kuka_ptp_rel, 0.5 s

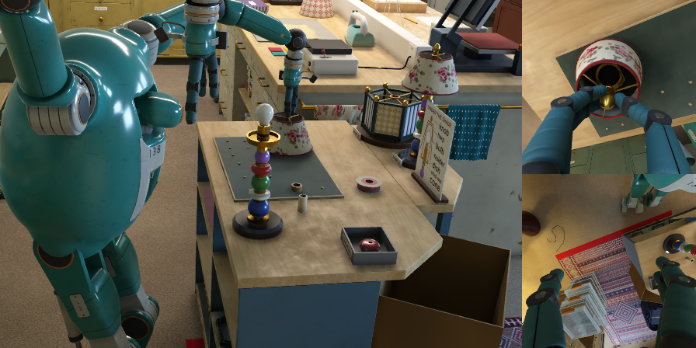R joints 12 147 14 103 -31 90 112, 308 -315 1248, 0 0 -100, 0 100 0, 126, tips 0 -75 146, 12 74 147, -12 74 147. L joints 85 89 -108 60 -60 67 -114, 409 650 910, -1 0 -100, -7 -100 0, 12, tips 0 15 145, 12 -11 146, -12 -17 146. Torso joints 485. Base. Camera 542 -1457 1651, -9 90 -42, 99 13 6

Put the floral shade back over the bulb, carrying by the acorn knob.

L: PTP_REL {A1 5.64, A2 3.25, A3 1.70, A4 2.56, A5 -3.71, A6 6.23, A7 2.33}
L: GRIP(0.0)
L: SET_thumb({thumb_x 0.0, thumb_y -1.2, thumb_z -0.4})
L: SET_middle({middle_x 0.0, middle_y 1.2, middle_z -0.4})
